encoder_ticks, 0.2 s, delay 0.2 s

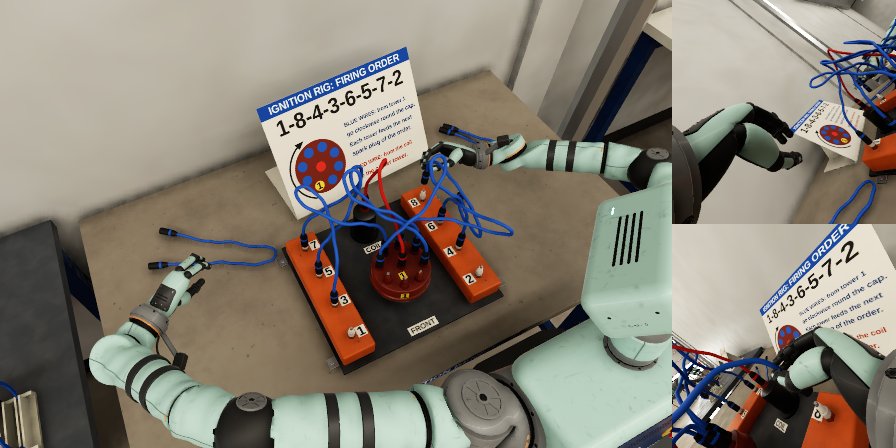R joints 74 53 -74 79 7 33 145, 600 -40 174, -27 96 -2, 96 27 -5, 4, tips 13 33 103, 19 49 105, 5 51 105. L joints 95 95 -121 58 -114 -96 -85, 524 513 240, 49 -57 -66, -40 52 -75, 22, tips 13 -22 105, 20 -57 105, 5 -57 105. Torso joints 208. Base. Camera 4 460 1052, 52 -22 -83, -43 -90 -3
2885,2647,1207,2951,2130,2426,3700,4,13,33,103,19,49,105,5,51,105,3125,3132,669,2702,748,958,1082,22,13,-22,105,20,-57,105,5,-57,105,208,0,0,2048

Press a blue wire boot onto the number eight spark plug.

2877,2641,1207,2946,2130,2424,3693,0,14,46,97,19,42,101,5,44,101,3126,3132,669,2702,748,958,1082,22,13,-22,105,20,-57,106,5,-57,105,208,0,0,2048
